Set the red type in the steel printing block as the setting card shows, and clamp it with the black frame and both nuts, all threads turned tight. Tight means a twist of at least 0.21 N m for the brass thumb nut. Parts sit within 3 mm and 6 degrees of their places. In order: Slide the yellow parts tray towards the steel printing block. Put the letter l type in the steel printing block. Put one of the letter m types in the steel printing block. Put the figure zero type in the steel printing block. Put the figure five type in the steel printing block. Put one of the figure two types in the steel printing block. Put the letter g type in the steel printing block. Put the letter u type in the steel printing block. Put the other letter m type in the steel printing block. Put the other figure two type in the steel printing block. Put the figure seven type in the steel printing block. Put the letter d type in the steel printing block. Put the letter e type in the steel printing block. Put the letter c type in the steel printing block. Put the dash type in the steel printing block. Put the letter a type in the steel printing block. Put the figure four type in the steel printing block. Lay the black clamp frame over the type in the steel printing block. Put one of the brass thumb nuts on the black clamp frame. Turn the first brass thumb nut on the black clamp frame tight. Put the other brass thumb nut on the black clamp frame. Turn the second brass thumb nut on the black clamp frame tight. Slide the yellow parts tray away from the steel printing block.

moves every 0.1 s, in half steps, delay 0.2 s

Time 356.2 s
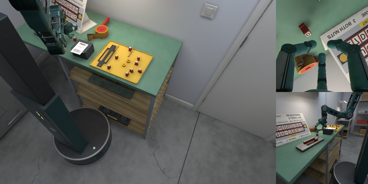C555 R379709538500576565470438573029t500477652i520511653m481511652e385671450

R496494502484416461500
R499494503481416460500
R498496501478418459500
R498494501478418459500
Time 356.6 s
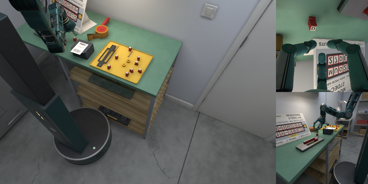C555 R378708538487586549417463542029t500477652i520511653m481511652e384670453

R497496499476420458500
R497498499475422456500
R497500499472424455500
R497502499473428457500
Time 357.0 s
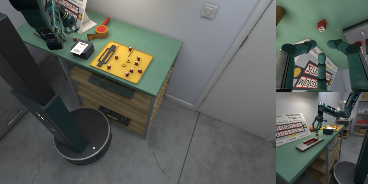C555 R378708537494597525401497488029t500477652i520511653m481511652e381668458

R497514497479448470500
R499524498488472483500
R500518500495488493500
R501506497499496498500
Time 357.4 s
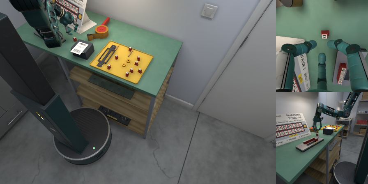C555 R378711536507599512411512456029t500477652i520511653m481511652e378667460

R500500500
R500500500
R500504500
R500520500
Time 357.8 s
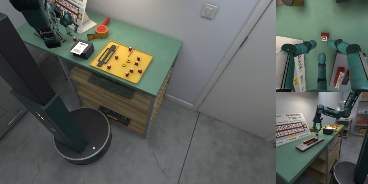C555 R378711536508599511412512455029t500477652i520511653m481511652e378667460

R499538498
R501542497
R500536500
R500530500
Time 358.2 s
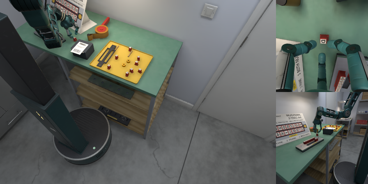C555 R378718536508599511412512455029t500477652i520511653m481511652e378668459

R500526500
hold
R500504500
hold
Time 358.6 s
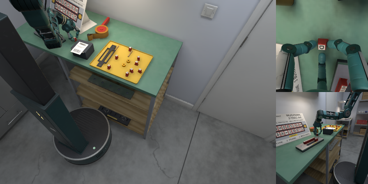C555 R378724536508599512412512455029t500477652i520511653m481511652e378668459

hold
Rt500503500i497498500m502499500
Rt500508500i495497500m507496500
Rm508495500
Rt500505500i495497500m504498500
Rt500502499i497499499
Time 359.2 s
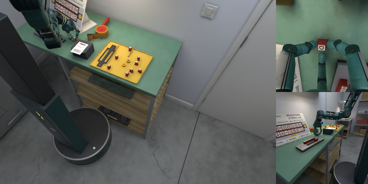C555 R378724536508599512412512455019t500482653i517510653m486508652e378668459

Rt500505498i493496497m503498498
R500498500i493496496
R500486500
R500472500
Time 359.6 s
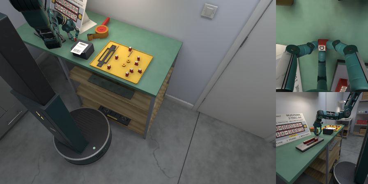C555 R378723536508599512412512455016t500483653i516509653m489506651e378668459

R496450500498504501500
R486434502497506499500
R450436506494508501500
R413448509490508502500
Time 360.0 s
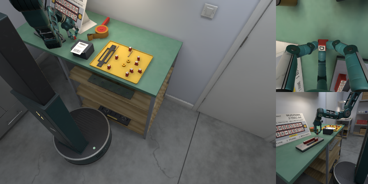C555 R377715536508599511411512456015t500483653i516509653m490506651e377667460

R393462509491504504500
R386472507493500505500
R384482504496498506500
R385490501500498504500
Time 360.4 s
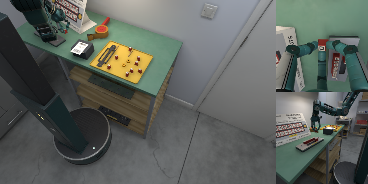C555 R358705537506600505409508459015t500483653i516509653m490506651e366659470

R389502499503498503500
R398514500504496500500
R430530499
R465538500503502501500
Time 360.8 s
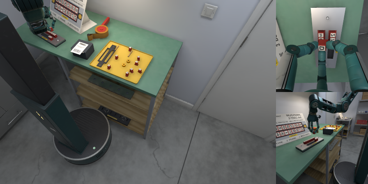C555 R333704538505600506410507458015t500483653i516509653m490506651e352650474

R489528500503502501500
hold
hold
hold
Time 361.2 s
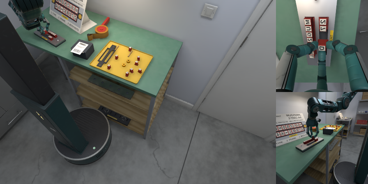C555 R326710538505600507410508458015t500483653i516509653m490506651e349648475

R510508493503502497500
R518518486508504494500
R512528488
R505532496502502499500
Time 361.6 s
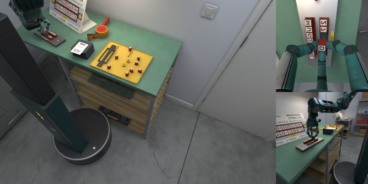C555 R328711537507599509409510459015t500483653i516509653m490506651e350650473

R502528499
R500524500
R500518500
R502512499
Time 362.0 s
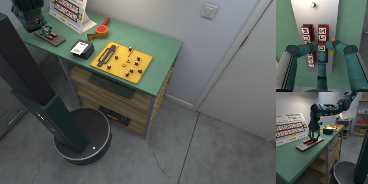C555 R329718536508599511409511460015t500483653i516509653m490506651e350650473

R504508498
R506504498
hold
Rt500505498i495497498
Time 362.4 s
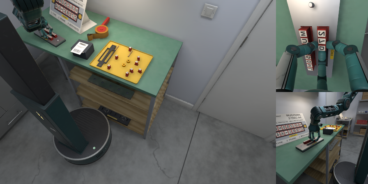C555 R329720535508599511409511460015t500483653i516509653m490506651e350650473

hold
hold
Rt500502499i497498499
R499500498t500499500i499500500
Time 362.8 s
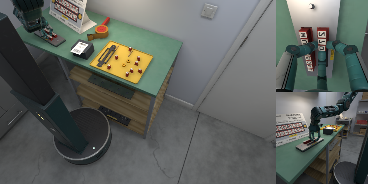C555 R329720535508599511409511460015t500483653i516509653m490506651e350650473

Ri501500500m499501500
Rt500499500i501501500m498501500
Rt500498499i502501499m497502500
Rt500497499i503501499m497502500
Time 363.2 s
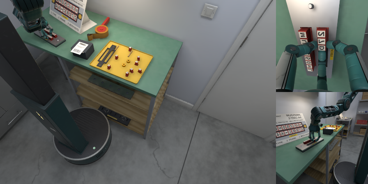C555 R329720535508599511409511460018t500481653i517510653m489506650e350650473

Rt500497500
Rt500499500i501500500m497502501
Ri499500500m497502501
Rm497502502
Rm497502501
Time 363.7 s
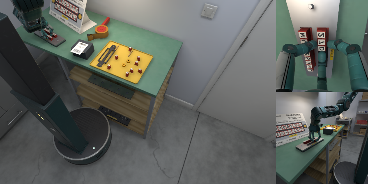C555 R329720535508599511409511460024t500478653i519511653m486508651e350650473

Rm498501501
hold
R502490499t500499500i501501500m498501500
R502476499m498501500
R505462502502508506500
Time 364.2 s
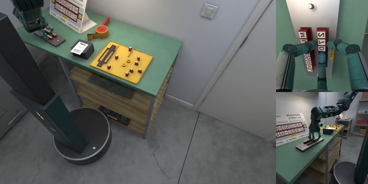C555 R329720535508599511409511460026t500479652i518511652m482510652e351651472

R512450508507522512500t500499500
R534456514515542524500
R561472522524564536500
R585484527528576540500
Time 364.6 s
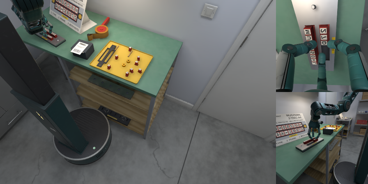C555 R332710537500599517403504477029t500477652i520511653m481511652e356655471

R604488530529580542500
R618492526530582539500
R624494521527582534500
R626494516527582532500
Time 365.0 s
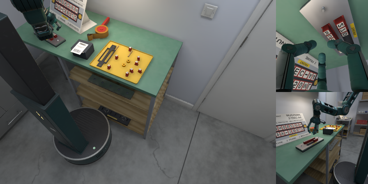C555 R354707544488590543410472533029t500477652i520511653m481511652e372663466

R628494509525582528500
R629494502523582527500
R628492495522582526500
R628492489519584524500
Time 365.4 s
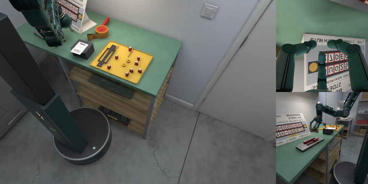C555 R383705547502578563454445570029t500477652i520511653m481511652e383668460

R627494483517584525500
R625496477515584524500
R625496471512584523500
R623496467512584523500
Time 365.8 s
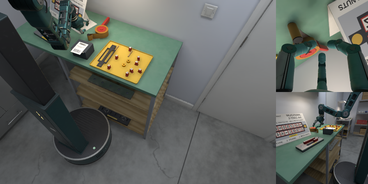C555 R408704544525572564506432574029t500477652i520511653m481511652e391669456

R622498461512586523500
R620498455511586526500
R618496450511586526500
R618496445513588525500
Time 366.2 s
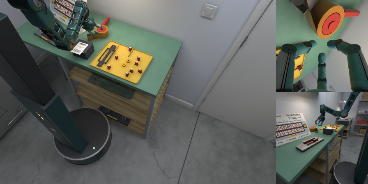C555 R436703535548574546559433545029t500477652i520511653m481511652e400668457

R616498440513590525500
R612496435515590524500
R606496433517590525500
R602498433520590526500
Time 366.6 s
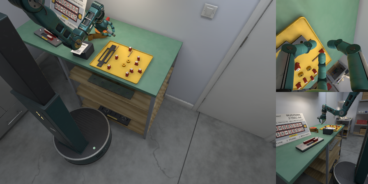C555 R465703520554583514584449480029t500477652i520511653m481511652e411665458

R597498431520590526500
R590500431522590526500
R583500434524588527500
R573502436527586528500
